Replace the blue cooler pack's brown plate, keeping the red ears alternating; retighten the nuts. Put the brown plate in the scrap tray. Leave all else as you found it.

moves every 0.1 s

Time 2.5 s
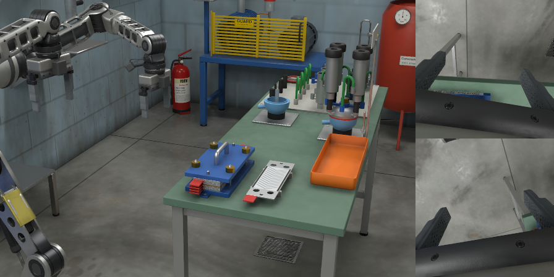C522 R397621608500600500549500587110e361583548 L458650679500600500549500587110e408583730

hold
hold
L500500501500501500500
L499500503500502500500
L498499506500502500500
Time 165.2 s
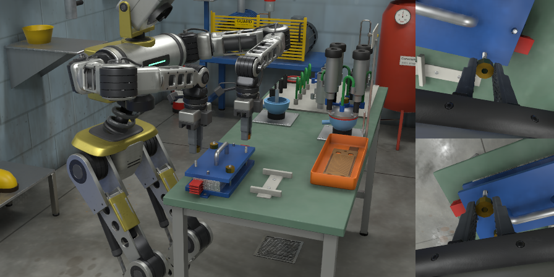C522 R491661623500600500543500590024e449594566 L528661649500600500534500594024e555599715

R500518501 L500518500
R500515500e502505500 L500515500
R500511500 L500511500
R500506500 L500506500
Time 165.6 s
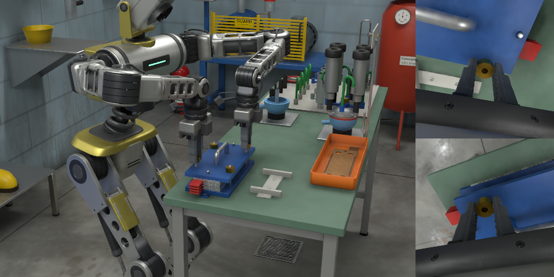C522 R491668623500600500543500590024e450597566 L528668649500600500534500594024e556602715

hold
R500500500
hold
R500500500 L500500500
R500504500 L500504500
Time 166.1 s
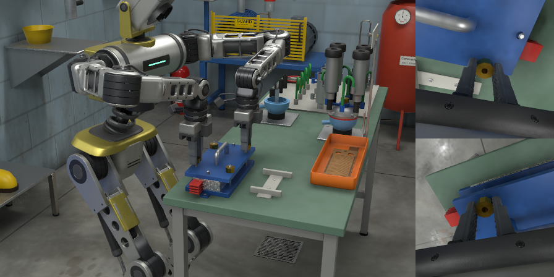C522 R491669623500600500543500590024e450597566 L528669649500600500534500594024e556603715

R500508500500504500500 L500507500500503500500
R500506500500523500500 L500506500500522500500
R500502500500542499500 L500502500500543500500e500498499
R501502500500551500500 L501501500500552500500
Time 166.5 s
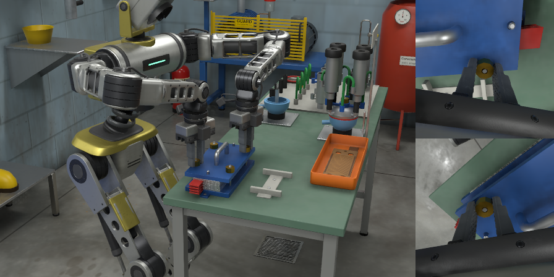C522 R491671623500600500577500564024e450598566 L528670649500600500570500571024e556603714

R501502500500554500500 L501501500500554500500
R501502500500554500500e499500499 L501501500500554500500
R501502500500554500500 L501501500500554500500
R501502500499554500500 L501501500500553500500e499498498
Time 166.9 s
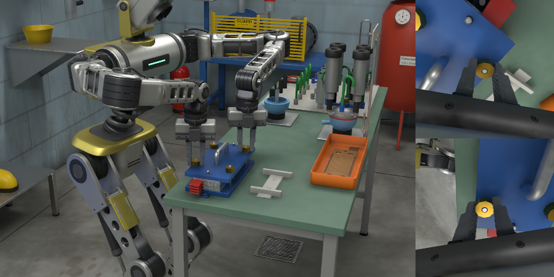C522 R491671623500600500599500487024e450599566 L528670649500600500600500496024e556603714

R501502499499554500500 L501501499500553500500
R501502499499554500500 L501501499500554500500
R501502499499554500500e501499500 L501501499500554500500e500499500
R501501499499554500500 L500501499500553500500
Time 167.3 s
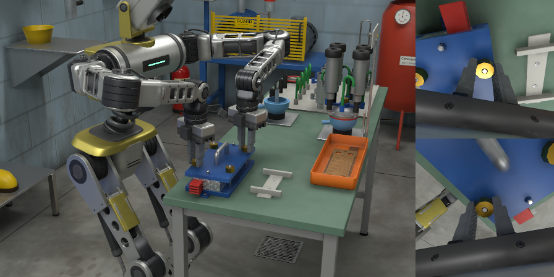C522 R491671623500600500559500419024e450599566 L528670649500600500566500425024e556603714

R501501499499554500500 L500501499500553500500
R501501499499554500500 L500501499500554500500e500499499
R501501499499554500500 L500501499500554500500
R500501498499554500500e499499499 L500501499500554500500
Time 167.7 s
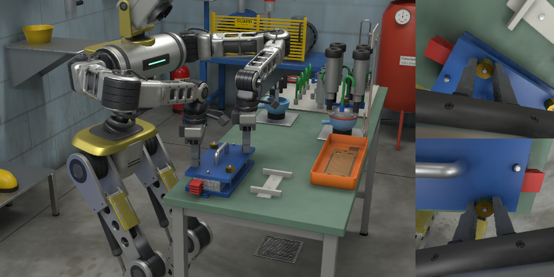C522 R491671623500600500481500402024e450600565 L528671649500600500489500401024e556603714

R500501498499553501500 L500501499500554500500
R500501498499553501500 L500501499500554500500e500497500
R500501499499554500500 L500500499500553500500
R500501499499554500500e500499499 L500500499500553500500
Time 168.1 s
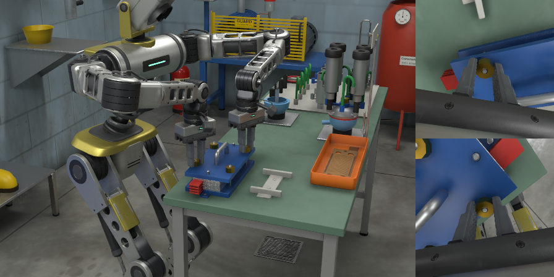C522 R491671623500600500416501446024e449601565 L528671649500600500420500440024e556602714

R499500499500554501500 L500500500500554500500
R499500499500554501500 L500500500500554500500
R499500499499550501500e501499501 L500500500500550500500
R499500499499531501500 L500500500500531500500
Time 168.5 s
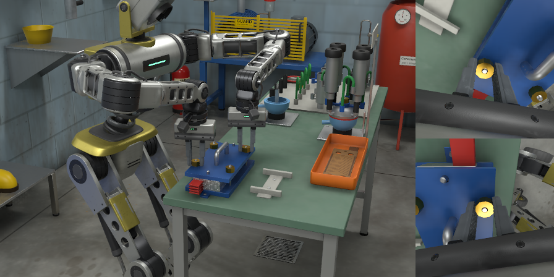C522 R491671623501600500401501513024e449601565 L528671649500600500400500505024e556603714

R499500499500511501500
hold
hold
R499500499500474501510 L500500500500475500510e499496497
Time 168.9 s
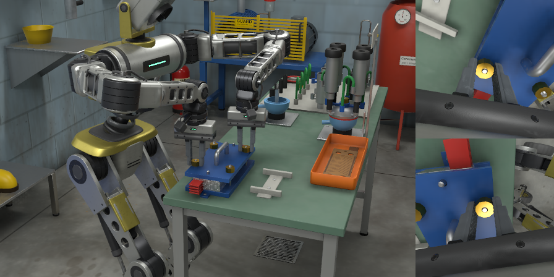C522 R491671623501600500402500518025e449600565 L528671649500600500400500509026e556603714

R499500499500449501509 L500500500500450500509
R500500500500442500500 L500500500500442500500
R500500501500442500500 L500500500500442500500
R500500500500441500500 L500500500500442500500e500499500
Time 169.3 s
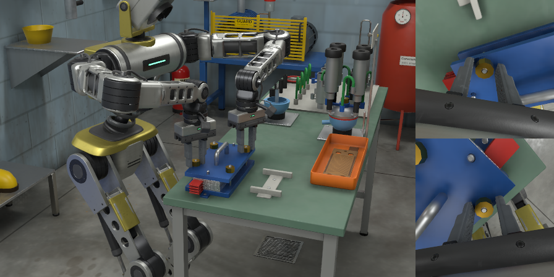C522 R490671623500600500424500435033e450600565 L528671649500600500429500429033e556603714

R500500500500441500500 L500500500500441500500
R500500500500441500500e500496500 L500500500500441500500
R500500500500441500500 L500500500500442500500
R500499500500442500500 L500500500500442500500e500499500
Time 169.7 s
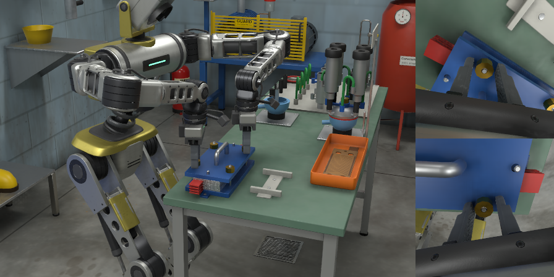C522 R490671623500600500503500400033e450599565 L528671649500600500511500401033e556603714

R500499500501442500500 L500500500500441500500
R500500500501441500500 L499500500500441500500
R500501500500441500500e501497501 L500500500500441500500e500499499
R501500500500441500500 L500500500500441500500
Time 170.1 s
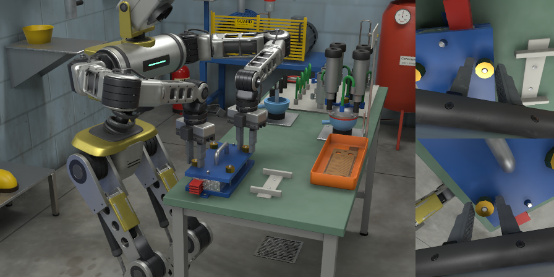C522 R490671623500600500573500432033e450599565 L528671649500600500578500438033e556603714

R500499500500441500500 L500500500500442500500
R500500500500442500500 L500500500500442500500e500499500
R500500500500442500500 L500500500500441500500
R500500500500441500500e501497501 L500500500500441500500
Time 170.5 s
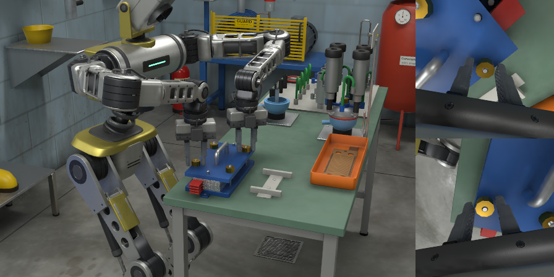C522 R490670623500600500597500526033e450599566 L528671649500600500594500533033e556603714

R500500500500441500500 L500500500500441500500
R500500500501442500500 L500500500500442500500
R500500500501446500500 L500500500499446500500e500500501
R501500500500466500500 L500500500499466500500
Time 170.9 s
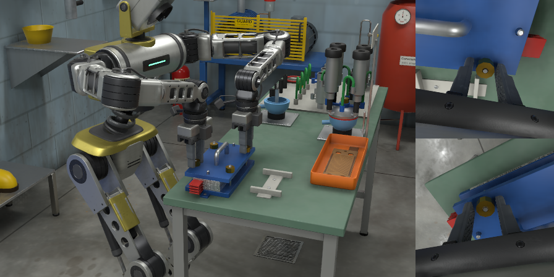C522 R490670623500600500547500588033e449599565 L528670649500600500540500592033e556603714

R500500501500492500467 L500500500500492500467
R500500500500523500500 L500500500500523500500
R500500500500547500500 L500500500500548500500
R500500500499557500500e501498501 L500500500500557500500e500498498
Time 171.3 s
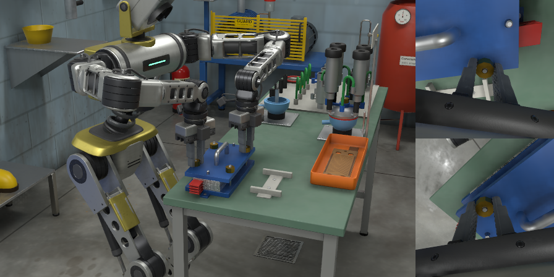C522 R491671623500600500580500560024e450599566 L528671649500600500575500566024e556604714

R500500500500559500500 L500500500500558500500
R500500500500559500500 L500500500500559500500
R500500500500559501500e502499502 L500500500501559500500
R500500500500559500500 L500500500501559500500e500496499
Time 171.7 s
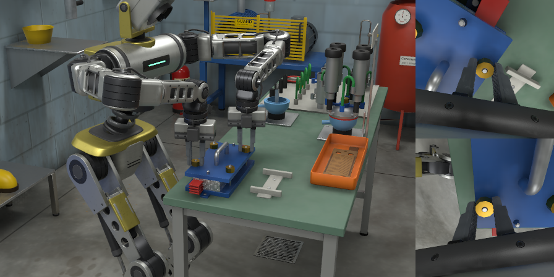C522 R491671623500600500597500474024e450599566 L528671649500600500598500482024e556603714

R500500500500559500500 L500500500500559500500
R500500500500559501500 L500500500500559500500
R500500500500558501500 L500500500500558500500
R500500500500558500500 L500500500500558500500e500497500
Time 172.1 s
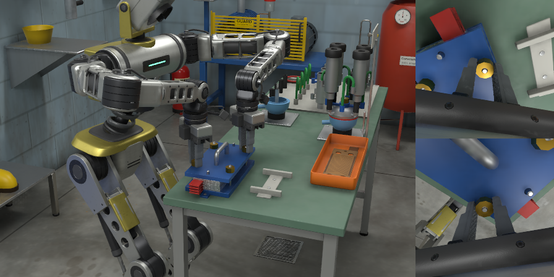C522 R491671623500600500540500409024e450600566 L528671649500600500548500412024e556603715

R500500500500559500500 L500500500500559500500
R500500500500559501500e501498501 L500500500500559500500
R500500500500559501500 L500500500500559500500
R500500500500559500500 L500500500500559500500e500497499
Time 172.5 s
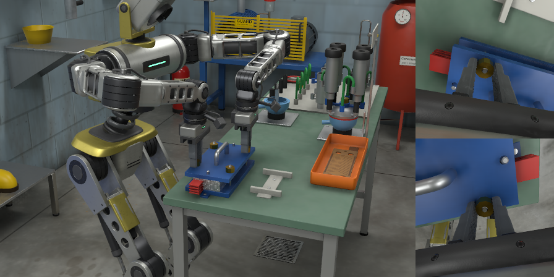C522 R491671623500600500453500412024e450599566 L528671649500600500460500408024e556603714

R500500500500559500500 L500500500500559500500
R500500500500558501500 L500500500500558500500
R500500500500558501500 L500500500500558500500
R500500500500559500500 L500500500500559500500e500498500
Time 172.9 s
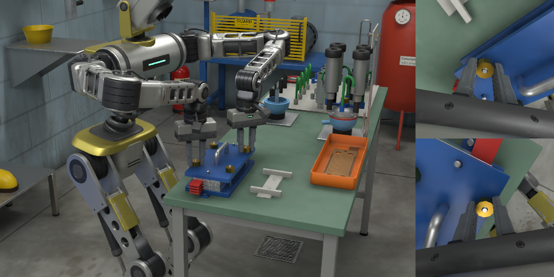C522 R491671623500600500402500481024e450600565 L528671649500600500404500473024e556603714

R500500500500555500500 L500500500500555500500
R500500500500534501500 L500500500500534500500
hold
R500500500500502500500 L500500500500502500500
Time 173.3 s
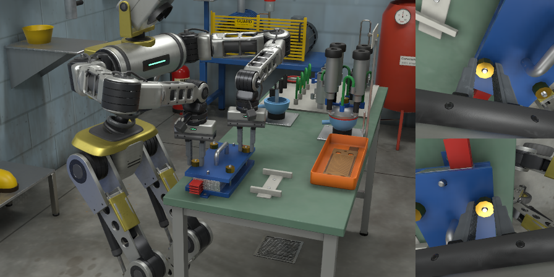C522 R491671623500600500403500522024e450601565 L528671649500600500401500514024e556602714

hold
hold
R500500500500475501510 L500500500500475500510
R500500500500450500509e501496501 L500500500500450500509e500499501
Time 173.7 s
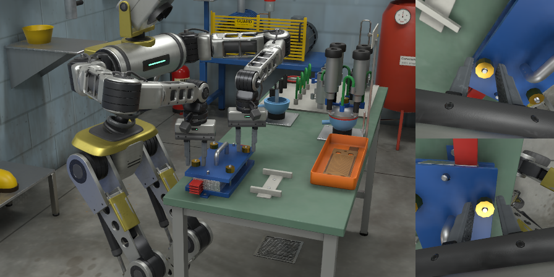C522 R491671623500600500400500497034e450601565 L528671649500600500401500489034e556603714

R500500500500442500500 L500500500500442500500
R499500500500441500500 L500500500500441500500
R500500500500441500500 L500500500500441500500e500500500
R500500500500441500500 L500500500500442499500
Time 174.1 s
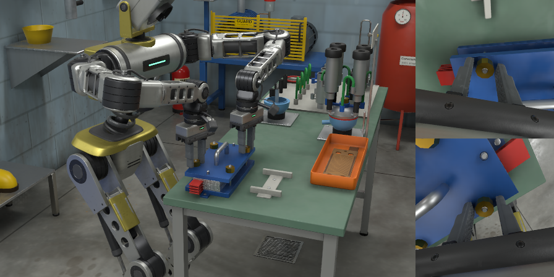C522 R491671623500600500440500420034e450600566 L528671649500600500447500415033e556603714

R500500500500441500500 L500500500500442499500
R500500500501442500500e500497500 L500500500500441500500e499500500
R500500500501442500500 L500500500500441501500
R500500500500441500500 L500500500500441500500
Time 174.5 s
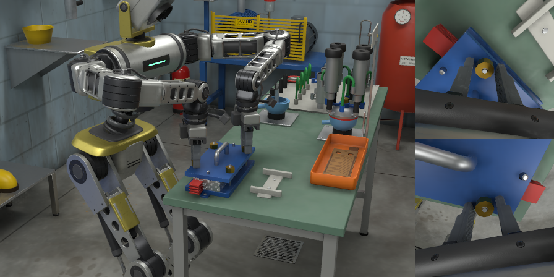C522 R490671623500600500525500403033e450599566 L528671649500600500533500406033e556603714

R500500500500441500500 L500500500500441500500e500498500
R500500500500441500500 L500500500500442500500
R500500499500442500500 L500500500500442500500
R500500500501442500500e500496501 L500500500500441500500
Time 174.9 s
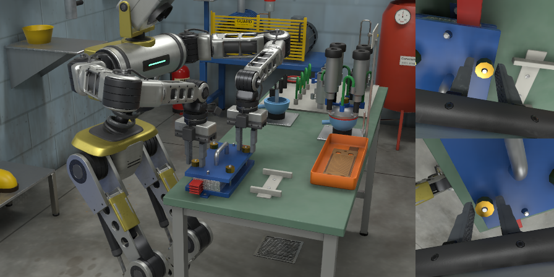C522 R491671623500600500586500450033e450600566 L528671649500600500590500457033e556603714

R500500500501441500500 L500500500500441500500e500499500
R500500500500441500500 L500500500500441500500
R500500500500441500500 L500500500500442500500
R500500500500441500500 L500500500500442500500e500501500
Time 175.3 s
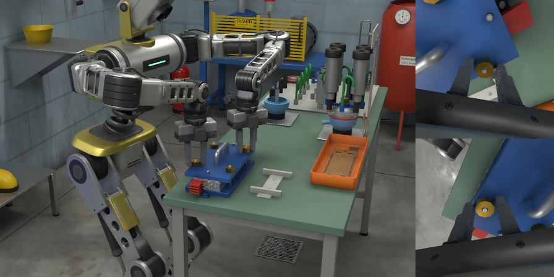C522 R490671623500600500588500547033e450599566 L528671649500600500585500553033e556603714

R500500500501442500500 L500500500500441500500
R500500500501446500500 L500500500500445500500
R501500500500466500500 L500500500500466500500e500498500
R500500500500492500467 L500500500500493500467
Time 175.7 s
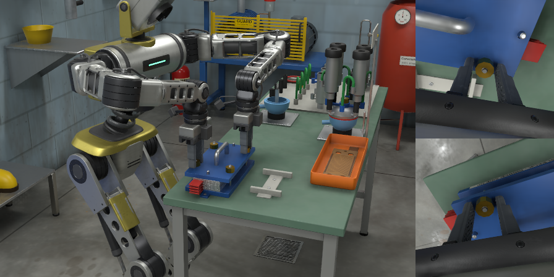C522 R491671623500600500544500590030e450599566 L528671649500600500537500593033e556603714

R500500500500523500500 L500500500500523500500
R500500500500548500500e500498500 L500500500500547500500
R500500500500557500500 L500500500500557500500
R500500500499558500500 L500500500500559500500
